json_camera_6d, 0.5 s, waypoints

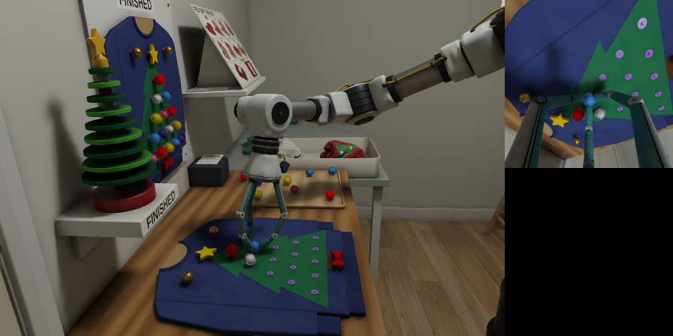R 4 167 815, -11 99 12, 35 16 -92, 20, tips 0 -15 198, 16 9 198, -14 8 198. Base. Camera 1281, -6 -94 -32
{"arm": {"position": [0.004, 0.167, 0.815], "rotation": [0.931, 0.063, 0.359, 0.346, 0.156, -0.925], "gripper": 0.020, "thumb": [0.000, -0.015, 0.198], "index": [0.016, 0.009, 0.198], "middle": [-0.014, 0.008, 0.198]}, "base": [0.000, 0.000, 0.000]}

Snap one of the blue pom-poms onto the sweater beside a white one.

{"arm": {"position": [0.003, 0.163, 0.814], "rotation": [0.929, 0.059, 0.366, 0.353, 0.156, -0.922], "gripper": 0.006, "thumb": [0.000, 0.001, 0.193], "index": [-0.005, -0.003, 0.190], "middle": [0.007, -0.004, 0.190]}, "base": [0.000, 0.001, 0.000]}
